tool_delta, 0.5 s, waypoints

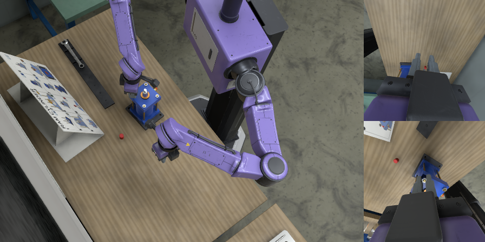R -59 1514 793, 0 100 0, 11 0 99, 12. L 70 1427 505, 0 100 0, -83 0 -55, 22. Base. Camera 1688, 8 91 41, 100 -9 0

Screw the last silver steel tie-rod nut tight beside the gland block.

R500500501500500552488 L500501500 B500500500
